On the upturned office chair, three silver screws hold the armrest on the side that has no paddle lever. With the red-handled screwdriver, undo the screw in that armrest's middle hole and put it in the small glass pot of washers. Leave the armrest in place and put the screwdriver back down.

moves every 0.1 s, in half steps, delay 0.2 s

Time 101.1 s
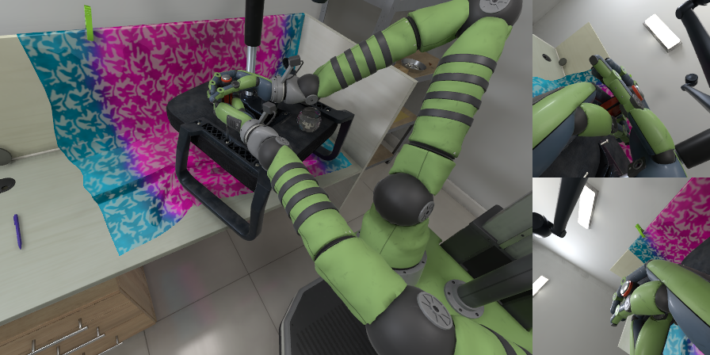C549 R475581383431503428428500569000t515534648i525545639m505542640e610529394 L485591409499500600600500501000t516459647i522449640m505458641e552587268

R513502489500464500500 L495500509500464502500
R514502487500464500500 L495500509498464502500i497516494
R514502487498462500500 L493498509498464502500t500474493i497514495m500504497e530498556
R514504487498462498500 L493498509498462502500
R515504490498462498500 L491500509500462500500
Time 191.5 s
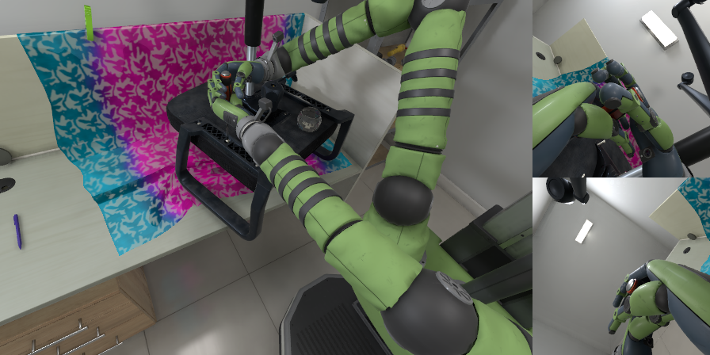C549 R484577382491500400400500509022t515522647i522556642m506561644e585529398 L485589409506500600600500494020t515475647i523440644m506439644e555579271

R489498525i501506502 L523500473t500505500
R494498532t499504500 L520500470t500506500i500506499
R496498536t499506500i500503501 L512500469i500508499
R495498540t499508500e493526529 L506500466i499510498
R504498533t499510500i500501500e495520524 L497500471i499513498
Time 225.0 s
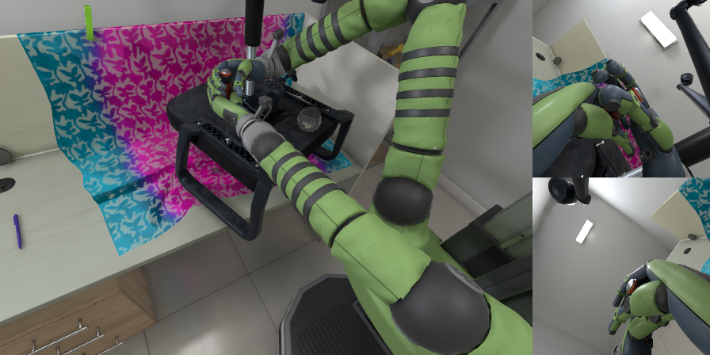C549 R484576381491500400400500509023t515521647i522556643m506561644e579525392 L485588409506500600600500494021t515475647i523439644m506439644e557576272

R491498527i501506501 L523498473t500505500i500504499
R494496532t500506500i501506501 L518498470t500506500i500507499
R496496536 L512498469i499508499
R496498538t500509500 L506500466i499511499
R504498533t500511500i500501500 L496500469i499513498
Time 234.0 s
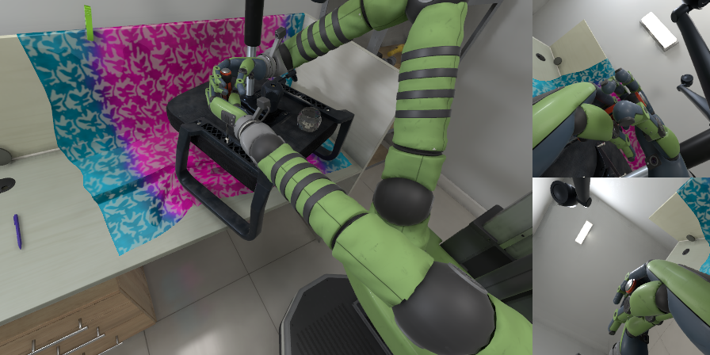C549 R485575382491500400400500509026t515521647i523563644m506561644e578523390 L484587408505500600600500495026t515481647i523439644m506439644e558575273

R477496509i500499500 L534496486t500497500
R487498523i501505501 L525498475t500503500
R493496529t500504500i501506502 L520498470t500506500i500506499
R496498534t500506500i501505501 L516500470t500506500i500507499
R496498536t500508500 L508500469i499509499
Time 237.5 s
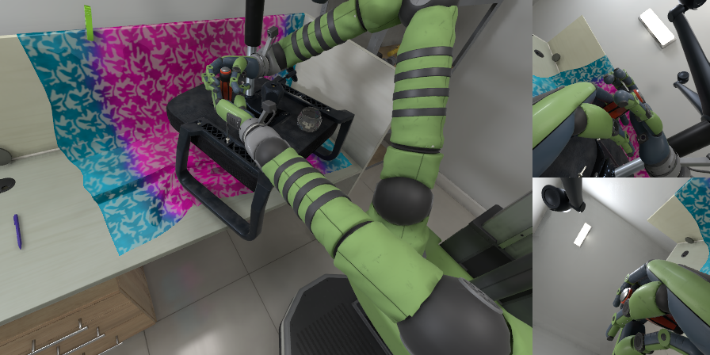C549 R481576386488500401401500512032t515514647i523561644m506561644e579527395 L488587404509500600600499491028t515478647i524431645m506439644e556573265

R536494504t500511500 L470498497i498518496
R541494497t500508499 L468498500i498514496
R532496486 L477500509
R523498477t500499500i500497499 L488498519i499501500
R514500467t500493500i499493498 L497498526i500493502
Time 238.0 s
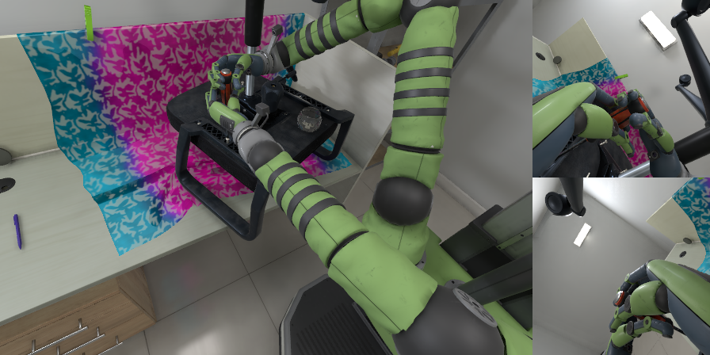C549 R485575389489500401401500511020t515528646i524565645m506561644e580526394 L484587402509500600600500491023t515482647i522448641m506439644e554576265

R508500463t500492500i499491498 L500498530t499493500i501491502
R505500460i498491498 L502500532t499492500
R500502462i498490499 L504498531t500491500
R490502469i498489499 L513498524t500490500
R480502478t500498500 L524498519t500489500
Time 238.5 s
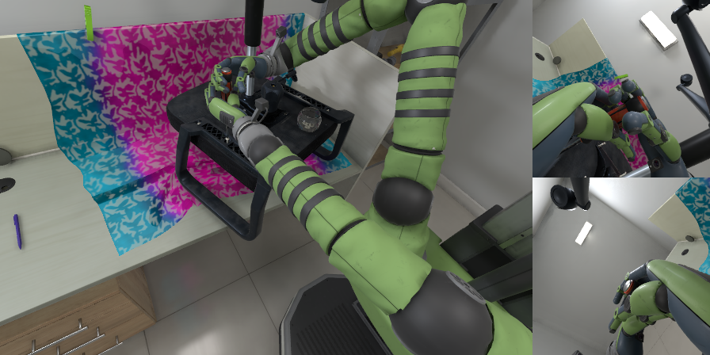C549 R487575385490500401401500510026t515523647i524566644m506561644e579524390 L483587406507500600600500493029t514484646i523440643m506439644e556577270

R471500489i498489498e492510513 L533496510t500489500
R468498498i498493498e495516522 L538496498
R477496511i499497499e499518526 L534498486e502470482
R488496521i501505501e504520531 L525498473t500503500i500501500
R493498529t500504500i501507502e506524535 L522498470t500506500i500505500
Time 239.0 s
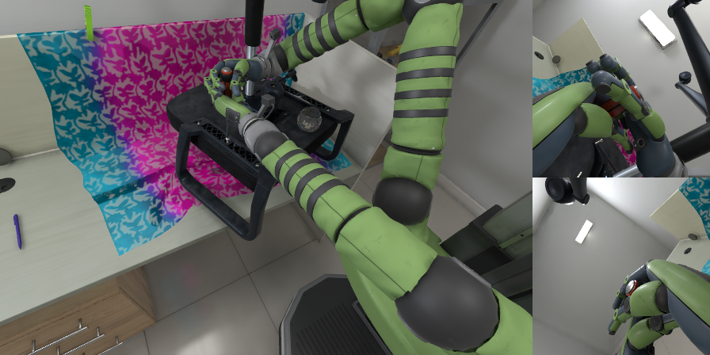C549 R482576382490500400400500510024t515519647i522554642m506561644e577525391 L487587409507500600600500493020t515473647i523436644m506439644e558574271

R496498532t500506500i501506501 L516500470i499507500
R496498536t500508500 L508500469i499509499
R500496538t500511500 L502500468i499513498
R513496528t500512500 L491500477i498515498
R526496515t500512500 L479498488i498518497
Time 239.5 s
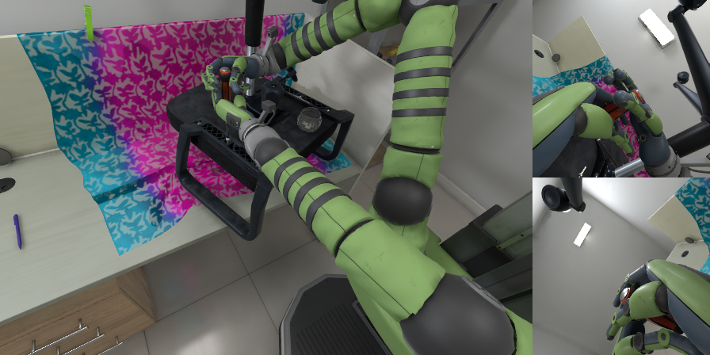C549 R481576387488500401401500512032t515515646i523561644m506561644e579527395 L488587403509500600600499491029t515478647i524430645m506439644e556572265

R538494506t500512500 L470498495i498518496
R539494496 L468498500i498514496
R532496486 L477500509
R523498475t500499500e495484477 L488500519i499502499
R516500466t500494500i499494499e489482475 L497500526i501494501
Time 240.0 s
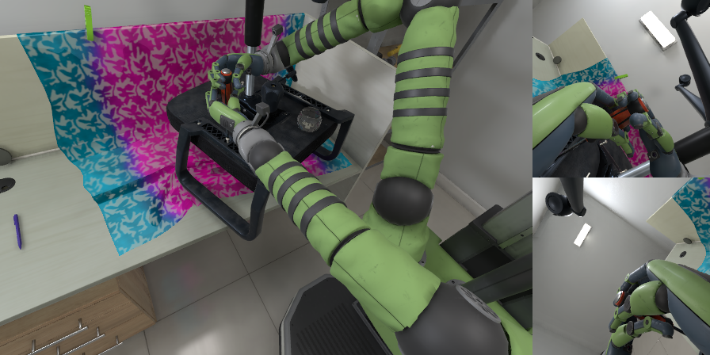C549 R485575389489500401401500511021t515526647i523563644m506561644e580527395 L484587402509500600600500491022t515480647i522447642m506439644e555574265

R508502463t500494500i499491499e485482472 L500500530t500494500i501491502
R504502462t500496500i499491499 L502500532t500492500i501492502
R498502462t500498500i499489498 L504498533t500491500
R490502469i498489498 L513498524t500490500
R481500476i498488498 L524498519t500489500
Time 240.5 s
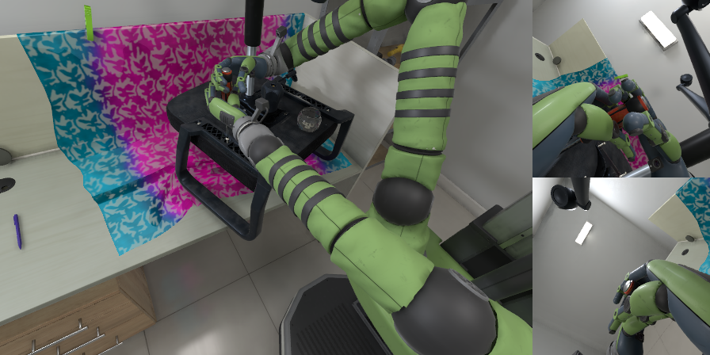C549 R487575385490500401401500510027t515522647i524566645m506561644e578523390 L483587406507500600600500493029t515484646i523441643m506439644e557576270

R471500487i498489498 L535496508t500489500
R468498498i498493499 L540496499
R477498511i499498500 L534496486
R487498523i501505501 L525498475t500503500
R493498529i501507501 L520498470t500506500i500505499
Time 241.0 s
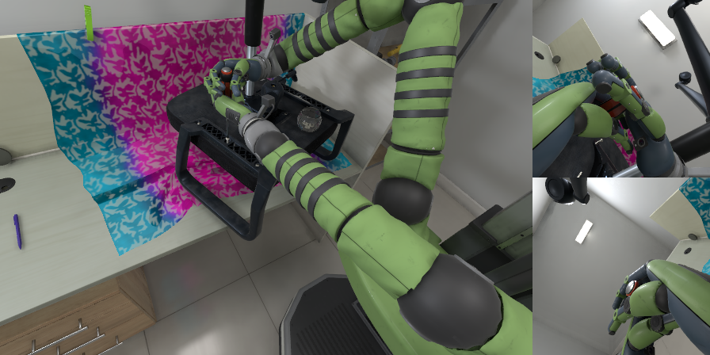C549 R483575381491500400400500509023t515520647i522554642m506561644e577524391 L486587409506500600600500494020t515473647i523438644m506439644e559573273

R496498532t500506500 L516498470i500507499
R496496536t499509500 L508500469i499509499
R496498538t499510500 L504500468i499512499
R497498528t499511500e500526534 L505500476t500501500i499514498
Rt500512500 L508500485i498518497
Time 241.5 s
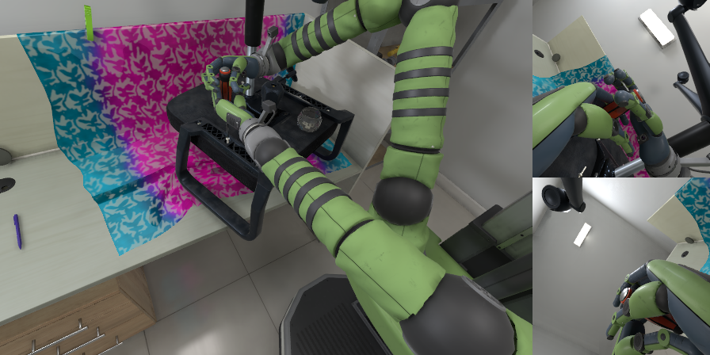C549 R481575387489500401401500511031t515515646i523561644m506561644e579527396 L488587403509500600600499491029t515478647i524429645m506439644e556572265

Rt500513500 Li497521496
Rt500514500 Li497522495
R497496508t500516500 Li497524494
Rt500517500 Li497525493
R499496508t500518499 L510500497i496526493
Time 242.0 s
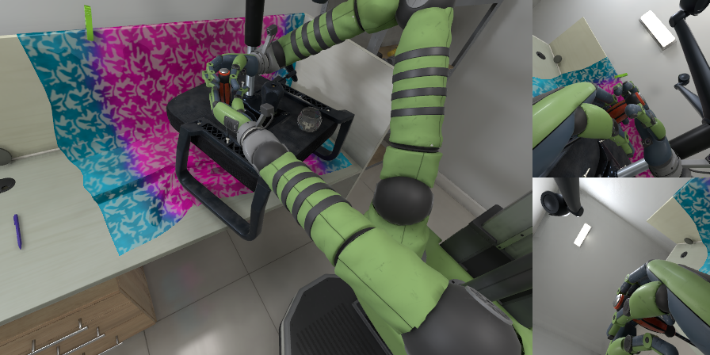C549 R481576389489500401401500511031t515515646i523561644m506561644e579528397 L487587401509500600600499491029t515479647i524429646m506439644e555571263

R513496506t500519499 L500498498i496526492
R526494503t500520499 L486498500i496527492
R536494502t500518499 L476498501i497526492
R538494498 L473500503i497520493
R529494489 L483500510i498512495
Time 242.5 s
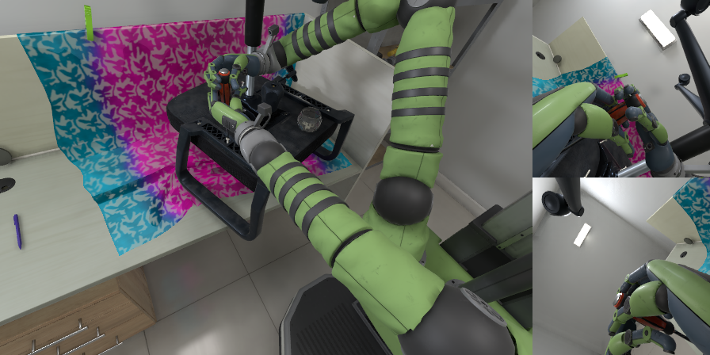C549 R483576389489500401401500511022t514524646i523561644m506561644e579527395 L485587401510500600600499490022t515479647i523444642m506439644e554574264

R523496478t501504500 L490500517i499505498
R514498467t501498501i499492499e489484475 L497502524t501494500i500499500
R508500463t500491500i499491498e485484472 L500502530t501492500i500496501
R503502460t500488501i499490498e483484472 L502502532t500491500i501494502
R499502460t500490500i499489498e484488478 L504500533t500490500i502489504
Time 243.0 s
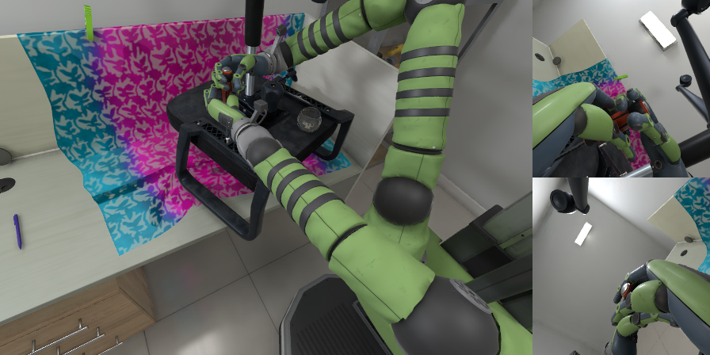C549 R487575386490500401401500510017t515533646i524567645m506561644e579524391 L483587405507500600600500493023t515485646i521454639m506439644e556576269

R489502471i498489498e491496493 L513498524t500490500i502489504
R480500478i498488498e493504505 L524496519t500489500i501492502
R473500489i498489498e496512516 L533496508t500489500i500496501
R470498498i498493499 L540496499
R477498509i499499500 L534498486t500498500
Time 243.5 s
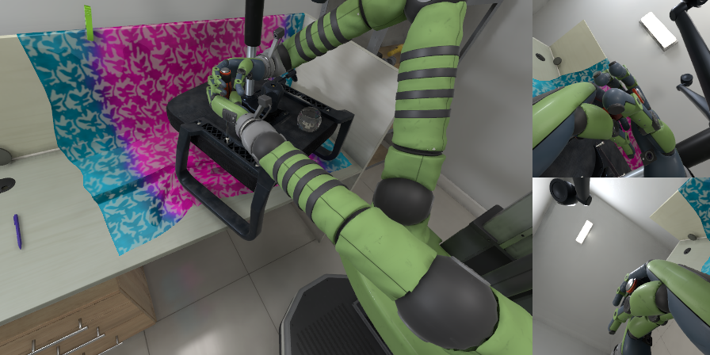C549 R485575382491500400400500509024t515522647i524560643m506561644e577523389 L484587409505500600600500495023t515478647i523441643m506439644e558575274

R487498523i501506501 L525498475t500504500
R493498529i501507501 L520500470t500506500i500505499
R496498534t500505500 L516500470t500506500i500507499
R496496536t499508500i500502501 L508500469i499510499
R498496538t499510500 L502500468i499512498
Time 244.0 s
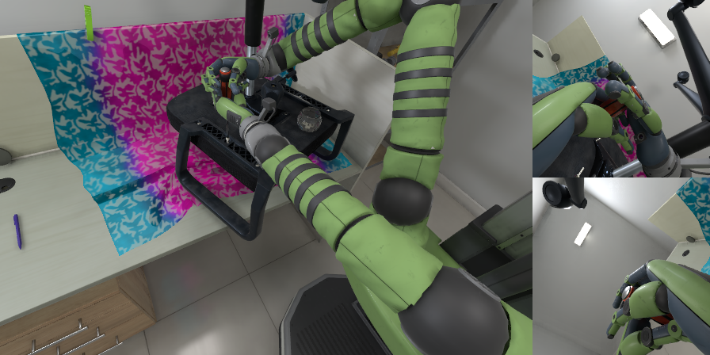C549 R481575384489500401401500511030t515515646i523559643m506561644e578525392 L488587406509500600600499491025t515476647i523433645m506439644e557573268

R511496525t499511500 L491498477i498515498
R526496515t499512500e507506509 L479498488i498518497
R538496504t500512500e505494493 L470498495i498519496
R541496497t500510500e502488486 L468498500i498515496
R532496486 L477500509
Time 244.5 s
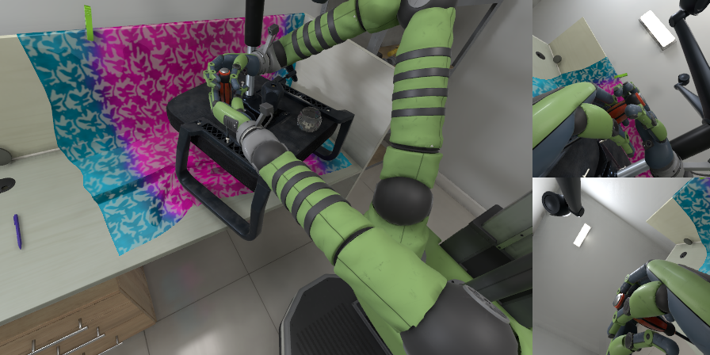C549 R482575389489500401401500511026t514520647i523561644m506561644e579527395 L486587402509500600600500491025t515479647i523439645m506439644e555573264

R523496475t501500500i500498499 L488500519i500501499
R514498467t500495500i499494498 L495500526t499495500i501494501
R510500463t500494500i499492498 L500500530t499493500i501491502
R504502462i499491498 L502500532t499492500i501492502
R498502462i499491498 L504498533t500491500
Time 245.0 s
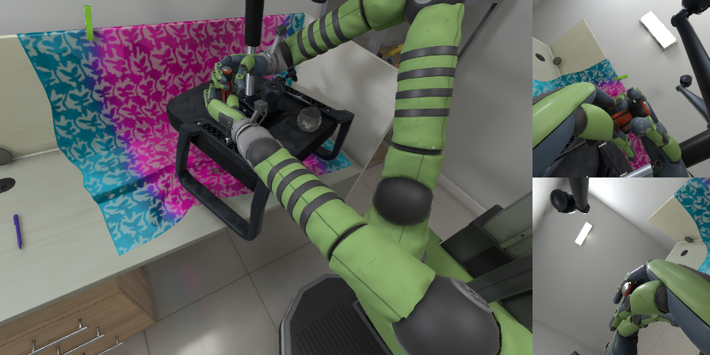C549 R487575386490500401401500510025t515524647i524566644m506561644e579524391 L483587405507500600600500493027t515485646i523446642m506439644e556576269

R489502471i498490498 L513498524t500490500i500498501
R481500476i498489499 L526498519t500489500
R471500487i498489499 L535496508t500489500
R468498498 L540496499e507472493
R477498511i499498500 L534498486
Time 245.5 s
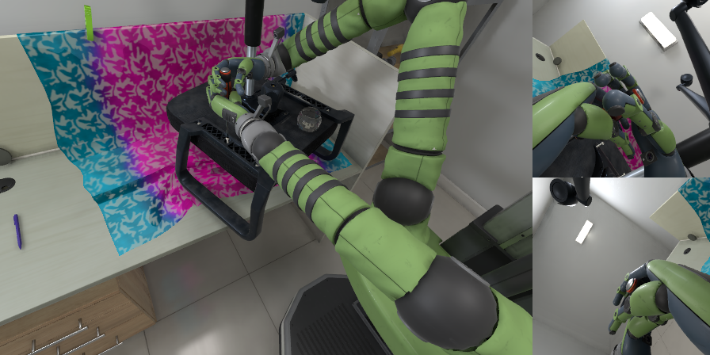C549 R485575382491500400400500509024t514522647i523561643m506561644e577523389 L484587409505500600600500495024t514479647i523439644m506439644e558575273

R487498523t500501500i500505501 L525498475t500504500
R493498529i501506501 L520500470t500506500i500506499
R496498532t500506500i501505501e506528539 L516500470i499508499
R496496536t500508500e504530539 L508500469t500503500i499510498
R498496538t500510500e504530537 L502498468i499513498
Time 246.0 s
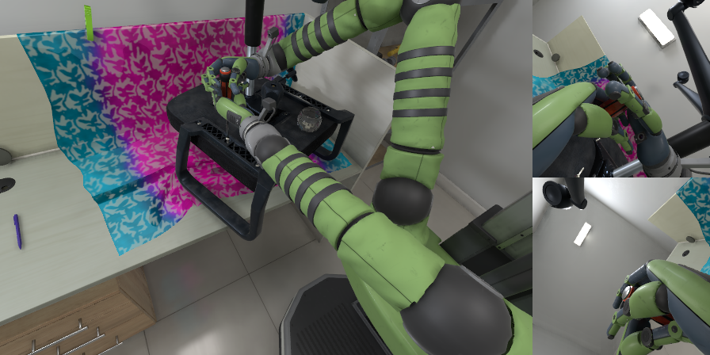C549 R481575384489500401401500511030t515515646i522558643m506561644e578525393 L488587406509500600600499491025t515476647i524433645m506439644e557572269

R511496525t500511500e507520525 L491498477i499514498
R526496515t500512500e509506509 L479498488i498517497
R538494506t500513500e508496497 L470498495i497518496
R541494497e505490489 L468498500i498514496
R534496486t500507500e500486482 L477498509
